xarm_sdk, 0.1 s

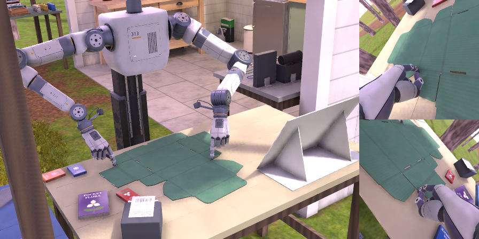R 323 -342 15, -8 -3 -100, 94 34 -9, 0, tips 33 78 95, 30 105 123, 5 40 64, -10 37 59, -22 37 55. L 531 99 14, -7 5 -100, -76 64 9, 0, tips 33 -78 94, 28 -112 120, 6 -40 64, -10 -37 59, -22 -37 54. Base. Camera 1864 -862 880, -79 47 -40, 53 85 -5
right.set_servo_cartesian([323.2, -341.5, 15.2, -175.0, 0.0, 110.1])
right.set_gripper_position(0)
right.move_thumb(32.6, 78.3, 94.5)
right.move_index(30.3, 105.5, 122.8)
right.move_middle(5.1, 40.4, 63.9)
right.move_ring(-9.7, 37.3, 58.7)
right.move_little(-22.0, 37.3, 54.9)
left.set_servo_cartesian([530.7, 98.6, 14.4, 175.0, -0.3, -129.9])
left.set_gripper_position(0)
left.move_thumb(33.1, -77.9, 94.5)
left.move_index(28.4, -112.4, 120.0)
left.move_middle(5.7, -39.9, 64.2)
left.move_ring(-10.1, -37.3, 59.0)
left.move_little(-22.0, -37.2, 54.2)
base.move(0.0, 0.0, 0.0)

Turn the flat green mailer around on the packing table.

right.set_servo_cartesian([320.0, -344.2, 11.7, -173.8, 0.1, 110.2])
right.move_thumb(33.2, 77.8, 94.8)
right.move_index(29.8, 104.8, 122.8)
right.move_middle(5.2, 40.4, 63.8)
right.move_ring(-9.7, 37.3, 58.5)
right.move_little(-21.9, 37.3, 54.8)
left.set_servo_cartesian([545.1, 86.8, 11.6, 175.6, 0.1, -129.8])
left.move_thumb(33.1, -77.7, 95.2)
left.move_index(31.3, -115.1, 119.2)
left.move_middle(5.7, -39.9, 64.1)
left.move_ring(-10.1, -37.4, 59.1)
left.move_little(-21.8, -37.2, 54.1)
